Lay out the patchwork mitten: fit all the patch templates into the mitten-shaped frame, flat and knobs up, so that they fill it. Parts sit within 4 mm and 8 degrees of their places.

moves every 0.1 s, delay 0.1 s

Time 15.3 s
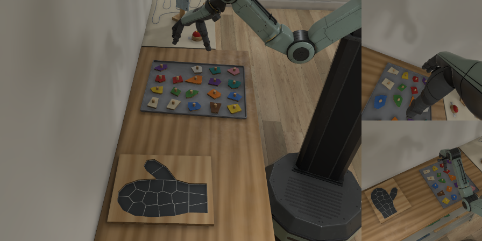C544 R509689558500600500407500537115t519487648i527625649m505626650r484626645e609680539

R505500510 B512500500
R504499510 B512500500
R504499511 B513500500
R505500513 B514500500
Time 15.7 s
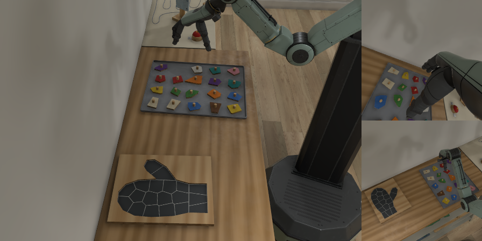C544 R509689558500600500407500537115t519487648i527625649m505626650r484626645e608681537

R506500513 B514500500
R506500513 B514500500
R506500514 B515500500
R506500514 B516500500
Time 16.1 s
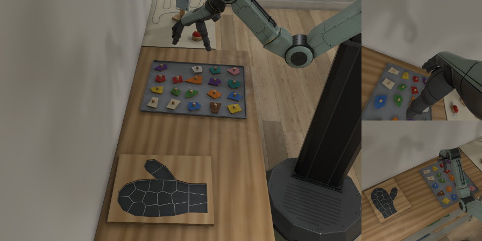C544 R509689558500600500407500537115t519487648i527625649m505626650r484626645e607681534

R506500514 B516500500
R506500515 B516500500
R506500515 B516500500
R506500516 B517500500
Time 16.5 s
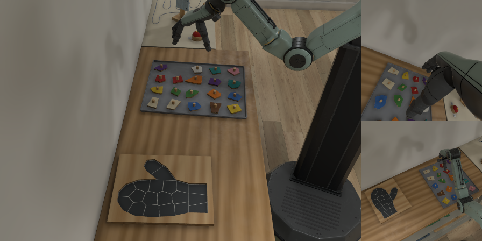C544 R509689558500600500407500537115t519487648i527625649m505626650r484626645e606682531

R506500515 B517500500
R506500515 B517500500
R507500515 B517500500
R507499515 B516500500
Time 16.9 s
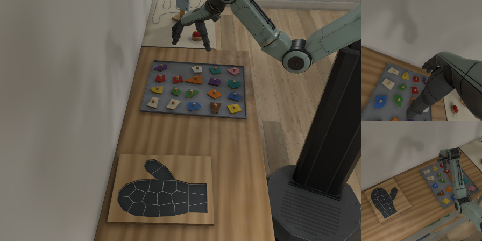C544 R509689558500600500407500537115t519487648i527625649m505626650r484626645e604682527

R507499516 B516500500
R506500516 B517500500
R506500515 B517500500
R506500514 B516500500
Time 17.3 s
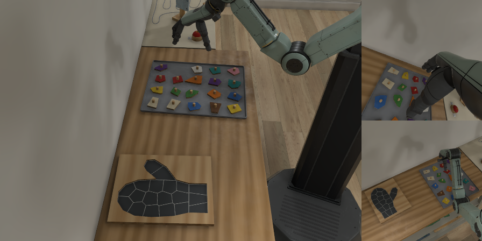C544 R509689558500600500407500537115t519487648i527625649m505626650r484626645e603682524

R506500514 B515500500
R506500514 B515500500
R506499514 B515500500
R505499513 B515500500
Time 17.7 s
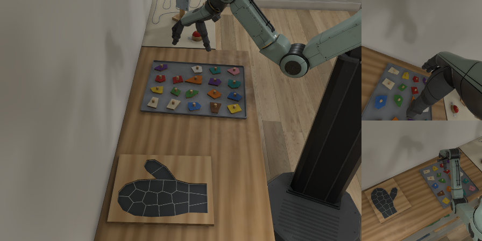C544 R509689558500600500407500537115t519487648i527625649m505626650r484626645e601682520

R505500511 B514500500
R505500512 B513500500
R505500512 B512500500
R505500511 B512500500
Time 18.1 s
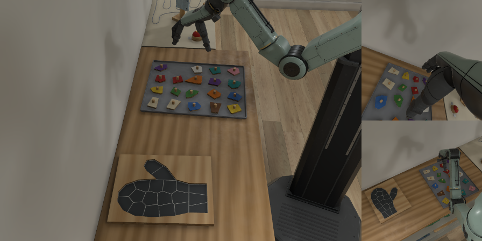C544 R509689558500600500407500537115t519487648i527625649m505626650r484626645e600682517

R504500510 B511500500
R504500509 B510500500
R504500508 B509500500
R503499508 B508500500
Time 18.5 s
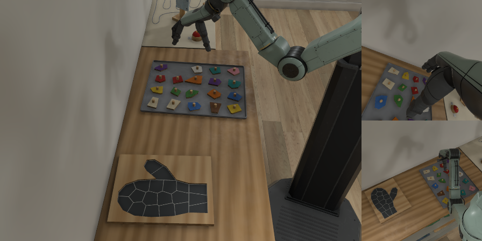C544 R509689558500600500407500537115t519487648i527625649m505626650r484626645e599681515

R503499508 B508500500
R503500507 B507500500
R502500505 B506500500
R502499504 B505500500
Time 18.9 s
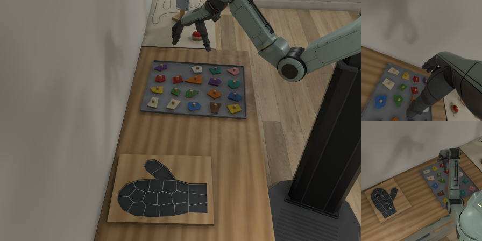C544 R509689558500600500407500537115t519487648i527625649m505626650r484626645e598681514

R502499503 B504500500
R501500502
R501500502 B501500500
hold
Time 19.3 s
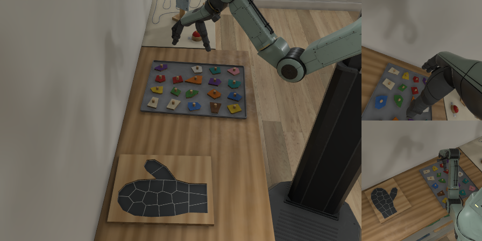C544 R509689557500600500407500537115t519487648i527625649m505626650r484626645e598681513

hold
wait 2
R500500499
B500500499
R500500499 B500500497
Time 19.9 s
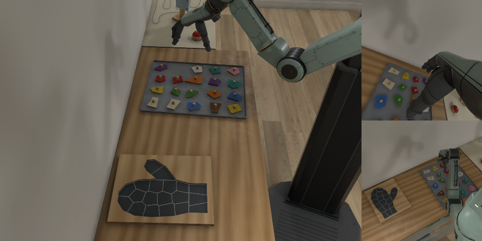C544 R509689557500600500407500537115t519487648i527625649m505626650r484626645e598681513

R500500499 B500500496
R499500498 B500500496
R499500497500499500500 B501500495
R499499496 B501500494
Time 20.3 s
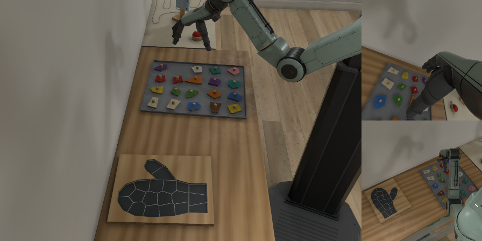C544 R509689558500600500408500538115t519487648i527625649m505626650r484626645e598681513

R498499495500499500500 B500500494
R498500494500499500500 B500500494
R498500494500498500500 B500500492
R498500493 B501500491
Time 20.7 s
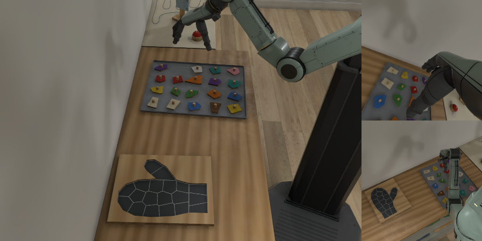C544 R510689559500600500408500538115t519487648i527625649m505626650r484626645e598681513

R497500493500499500500 B501500491
R496500491500498500500 B501500490
R496500490 B500500489
R497500490500498500500 B500500489
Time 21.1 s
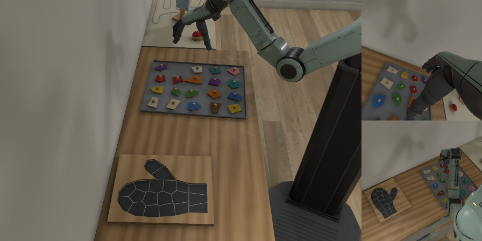C544 R510689560500600500408500539115t519487648i527625649m505626650r484626645e598681513

R497500490500498500500 B501500488
R496500489500498500500 B501500487
R495500487500498500500 B501500487
R495500487500497500500 B501500486
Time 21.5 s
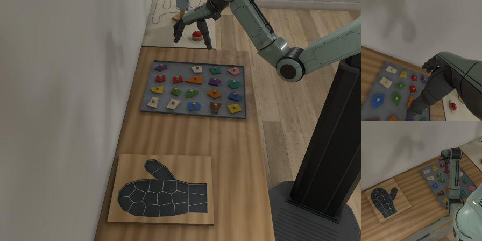C544 R510689561500600500408500539115t519487648i527625649m505626650r484626645e598682514

R495500487500497500500 B501500485
R495500486499497500500 B501500485
R494500485499497500500 B501500485
R494500484500497500500 B501500483
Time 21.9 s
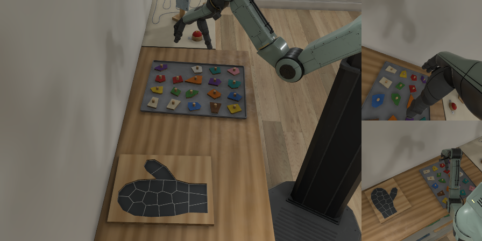C544 R511689561500600500408500539115t519487648i527625649m505626650r484626645e597682514

R494499484500497500500 B501500482
R494499484500497500500 B501500482
R493500483500497500500 B501500482
R492500482500496500500 B501500482
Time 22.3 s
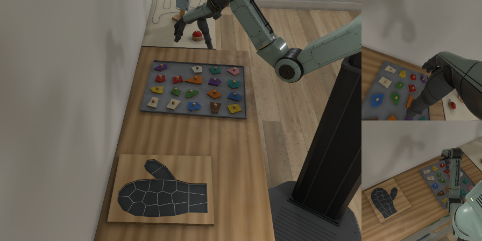C544 R511689562500600500408500540115t519487648i527625649m505626650r484626645e597682514

R492500481500496500500 B501500481
R492500481500496500500 B501500480
R493500481500496500500 B501500480
R492499480499496500500 B501500479
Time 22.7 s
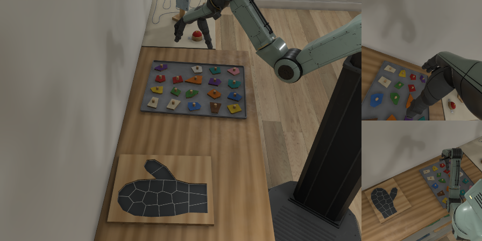C544 R511689563500600500408500540115t519487648i527625649m505626650r484626645e596683515

R492499480499496501500 B501500479
R492500479500496501500 B501500478
R492500478500496500500 B501500478
R491500478500496500500 B502500478
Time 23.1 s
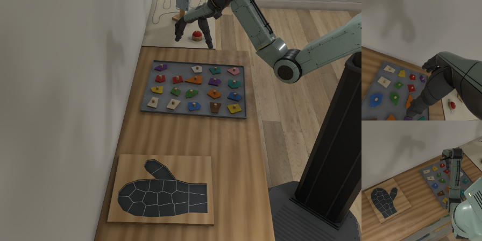C544 R512689563500600500409500541115t519487648i527625649m505626650r484626645e596684515

R491500478500496500500 B502500478
R491500477500496500500 B501500477
R491500478499495500500 B501500476
R491500478499495500500 B501500476
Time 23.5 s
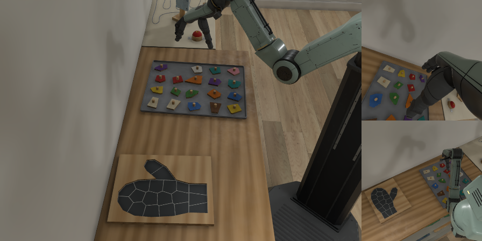C544 R512689563500600500409500541115t519487648i527625649m505626650r484626645e596685515

R490500477500496500500 B501500477
R490500475500495500500 B502500476
R490500475500495500500 B502500476
R490500476500495500500 B501500476
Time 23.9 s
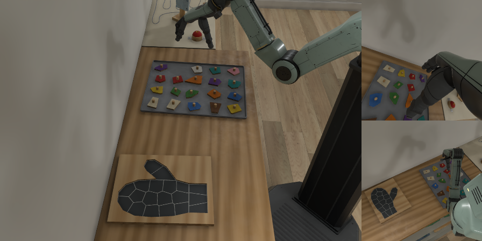C544 R512689564500600500409500541115t519487648i527625649m505626650r484626645e595685516

R490500476500495500500 B501500476
R491499476499495500500 B502500475
R491500476499496500500 B502500475
R489500475500496500500 B501500475
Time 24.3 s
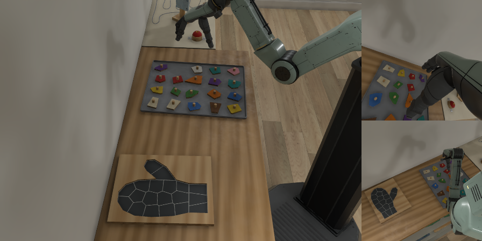C544 R512689564500600500409500541115t519487648i527625649m505626650r484626645e595686516

R489500474500495500500 B501500475
R490499475500495500500 B502500475
R490500475500495500500 B502500475
R489500475499495500500 B501500475
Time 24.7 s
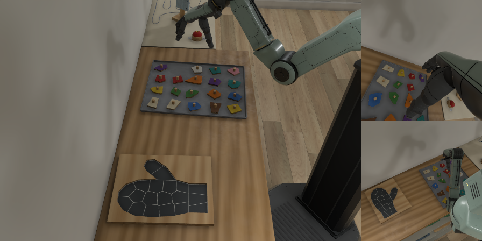C544 R512689564500600500409500542115t519487648i527625649m505626650r484626645e594687516

R489500475499495500500 B501500475
R490499475500495500500 B501500475
R490500475500495500500 B502500475
R490500474500495500500 B502500476
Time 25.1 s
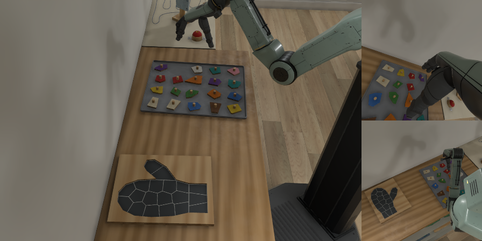C544 R512689565500600500409500542115t519487648i527625649m505626650r484626645e593687517

R489500474500495500500 B501500476
R489500475499495500500 B501500476
R491500476499495500500 B502500476
R491500476500495500500 B502500476
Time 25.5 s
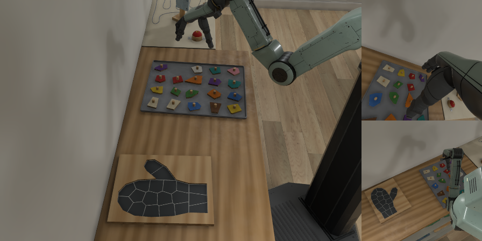C544 R512689564500600500409500542115t519487648i527625649m505626650r484626645e593688517

R490500476500495500500 B501500476
R489500476500495500500 B501500477
R490500476499495501500 B501500477
R490500476499495501500 B501500477
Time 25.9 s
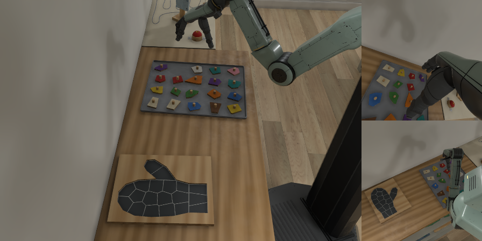C544 R512689564500600500409500541115t519487648i527625649m505626650r484626645e593689518

R491500477500496500500 B501500478
R490500477500496500500 B502500478
R490500477500495500500 B502500478
R491500478500495500500 B501500479
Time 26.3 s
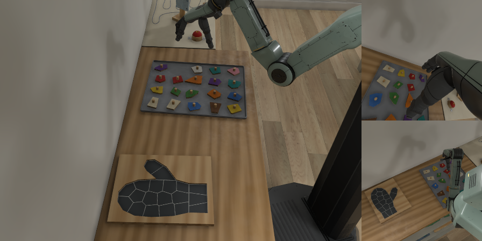C544 R512689564500600500409500541115t519487648i527625649m505626650r484626645e592690518

R491500478499496500500 B501500480
R492499479499496500500 B501500480
R491499479500496500500 B501500480
R491500479500496500500 B501500481
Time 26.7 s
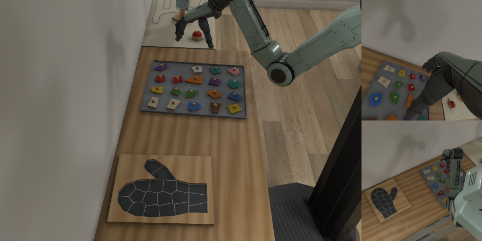C544 R512689564500600500409500541115t519487648i527625649m505626650r484626645e592690519

R492500480500496500500 B501500481
R492500481500496500500 B501500481
R492500481499496500500 B501500482
R492500481499496500500 B501500483
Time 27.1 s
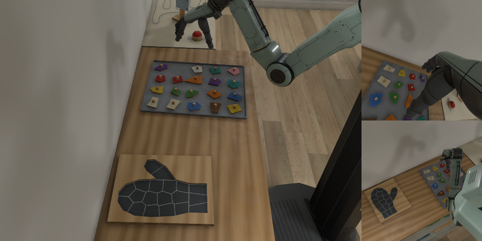C544 R512689563500600500409500541115t519487648i527625649m505626650r484626645e592691519

R492500482500497500500 B501500484
R493500482500497500500 B501500484
R493500483500496500500 B501500485
R494500484500497500500 B501500485
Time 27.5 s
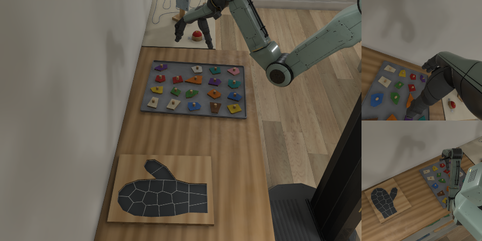C544 R512689563500600500409500541115t519487648i527625649m505626650r484626645e591691519

R494500485500497501500 B501500486
R494500485500497501500 B501500487
R494500485499497500500 B501500487
R494500487499497500500 B501500488
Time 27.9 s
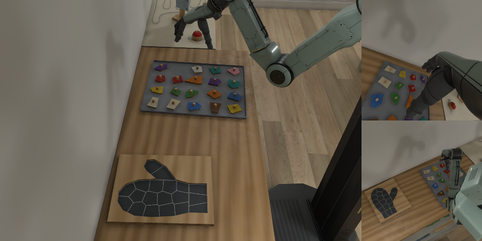C544 R511689562500600500408500540115t519487648i527625649m505626650r484626645e591692519

R494500488500497500500 B500500489
R495500487 B500500490
R496499488500498500500 B501500490
R496499489500498500500 B501500490
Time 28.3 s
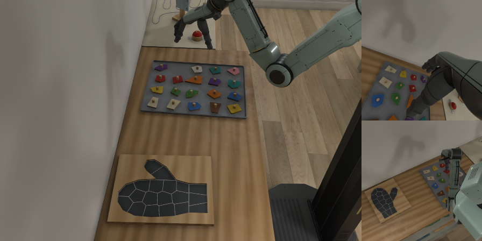C544 R511689561500600500408500540115t519487648i527625649m505626650r484626645e591692519

R495500490500498500500 B500500491
R496500491500498500500 B500500493
R497500491500498500500 B501500493
R497500492500498500500 B501500494
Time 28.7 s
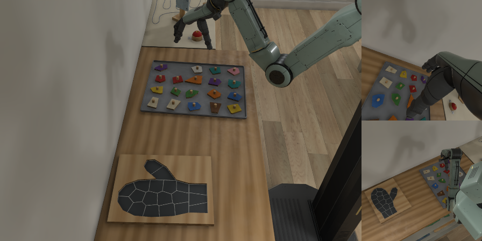C544 R511689561500600500408500539115t519487648i527625649m505626650r484626645e591692519

R496500493 B500500495
R497500494500499500500 B500500496
R498499495 B500500496
R499499495500499500500 B500500497
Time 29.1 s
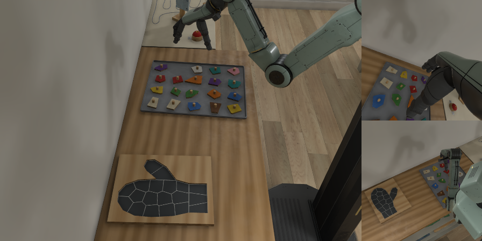C544 R510689560500600500408500539115t519487648i527625649m505626650r484626645e591692519

R499500496 B500500498
R498500497 B500500498
R498500497500499500500
R499500498
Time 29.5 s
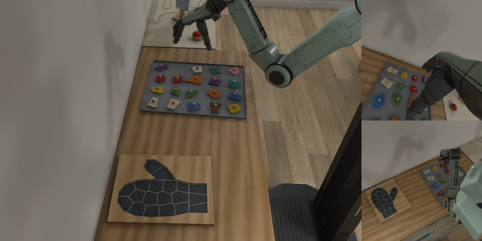C544 R510689559500600500408500539115t519487648i527625649m505626650r484626645e591692519

R500500498
hold
hold
hold
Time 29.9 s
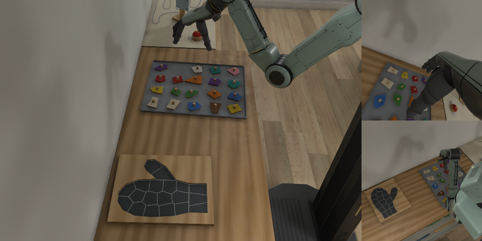C544 R510689559500600500408500538115t519487648i527625649m505626650r484626645e590692519

R500501500
R500507500e500508500
R500516500e500516500
R500521500e500520500
R500519500e500520500
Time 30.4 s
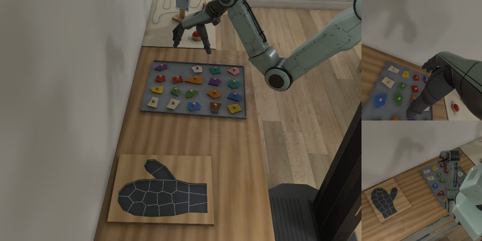C544 R510694559500600500408500538115t519487648i527625649m505626650r484626645e591696519

R500514500e499516501
R500506500
hold
hold
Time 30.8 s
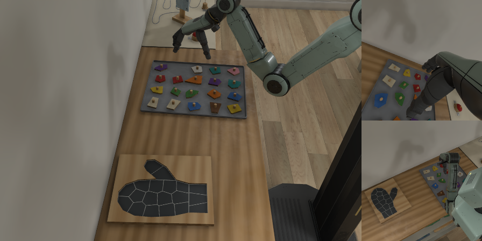C544 R510699559500600500408500538115t519487648i527625649m505626650r484626645e590702519

hold
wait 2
Ri499500500m500492500r500498500
Ri496500500m500469494r500477500
Ri494500499m501440472r501439484
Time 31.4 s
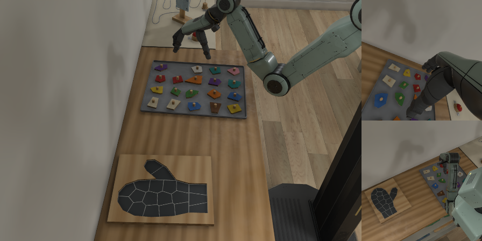C544 R510699559500600500408500538115t519487648i527625649m505626650r484626645e590702519

Ri494500499m502439447r502427449
Rm502462453r502451438
Rr502484453
Rm501497492r501498485
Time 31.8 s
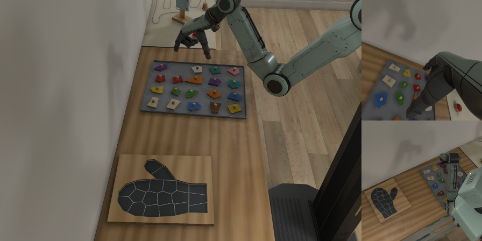C544 R510699559500600500408500538084t519487647i520625648m507555602r486549599e590702519

Rm501499493r501500494
hold
Rr500501497
Rt500501501i499494502
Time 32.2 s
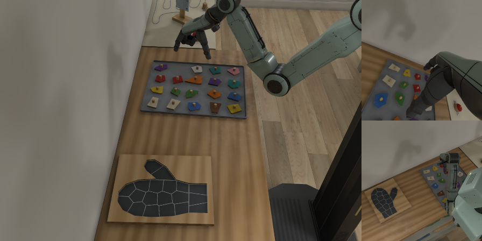C544 R510699559500600500408500538083t519487647i520625648m508552590r487548580e590702519

R499501500t500504501i499489502
R498502499500501500500t500508501i500486501
R496505498500503500500t500510501i500488500
R493508497500505500500t500510501i500490500
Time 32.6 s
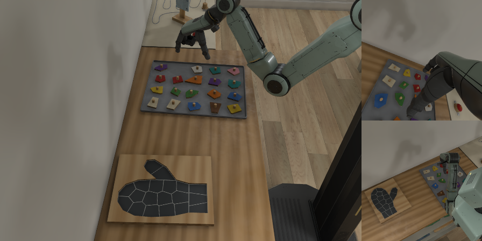C544 R509699559500600500408500539074t520490648i519614650m508552589r487548580e590702518

R490511496500507500500i500490500
R488514496500509500500t500505499i500489500
R487515496501510501500t500503498i500489500
R487515495501510501500t500506499i500490500
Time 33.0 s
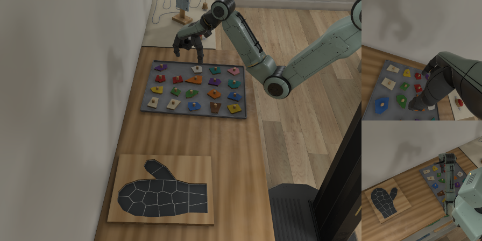C544 R505704557500600500412500548056t520501650i519600650m508552589r487548580e590703515

R487515495500509501500t500509500i500489500
R487515496500509500500t500510500i501489500
R486515496501510500500t500511500i501489500
R486515495501510501500t499511500i500495500
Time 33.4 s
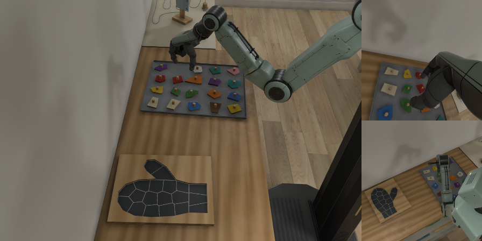C544 R500710556500600500419500559043t520509649i520589650m508552589r487548580e589704511

R487515495501509501500t500511500i500495500
R487515495500509501500t500511500i500496500
R487514495500509500500t500511500
R486514495501509500500i500499500
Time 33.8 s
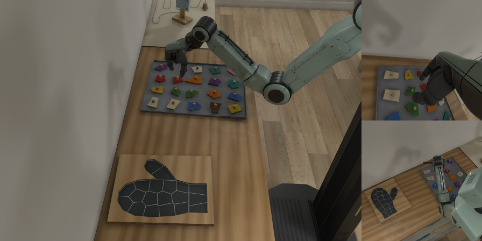C544 R493718554499600501430499572023t519524649i520579650m508552589r487548580e587703508

R487515496501510501500t500501499i500497499m500500499r500500499
R487515495500510501500t500501500i500499500m500500501r500500501
R487515495500509500500t500503500i500501500m500500501r500500501
R486515496501509500500t500502500i500499500m499500500r500500499
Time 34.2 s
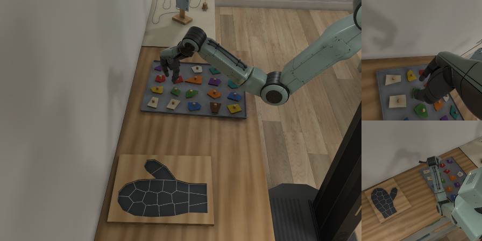C544 R487724552499600501442499582016t519530648i521577650m508552589r487548579e584702506

R487515496501510501500i500501500r500500499
R487515495500510501500t500503500
R487515495500509500500t500503500i500499500m500500499
R486514496501509500500m501500498r500500498
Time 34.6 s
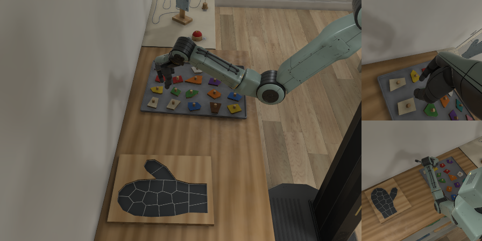C544 R481731550499600501455499589013t519532649i521577650m507552589r487548579e579699504

R486514496501509501500t499500500i500501500m500500501r500500501
R487515496501509501500t499500500
R488514495500509500500t500500501
R489512496500508500500t501500500
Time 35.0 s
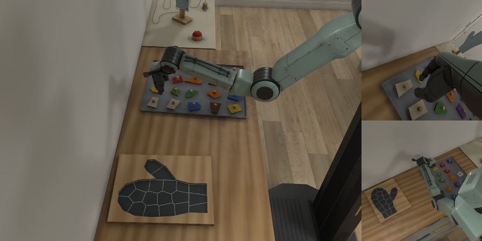C544 R475738548499600502468498595011t519534649i521577650m508552589r487548579e572695503

R492509497500506500500
R494506498500504501500
R496503499501503501500
R498502499
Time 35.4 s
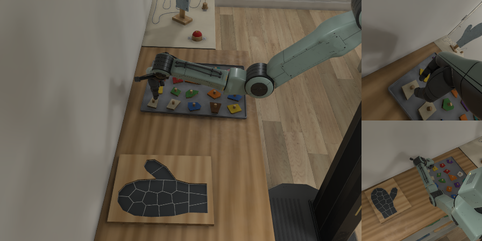C544 R471742547500600502478498597011t520535649i521578650m508552590r487548580e567690502

R500501499500500500500
hold
hold
hold
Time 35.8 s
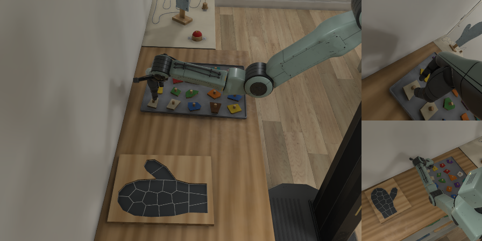C544 R470743547499600503479497598012t520534649i521578650m508552590r487548580e566689502

hold
R499506499t500503500i500498500
R498512499t500505500i500495500
R499514499i501491500
R500514499t499504500i500496500
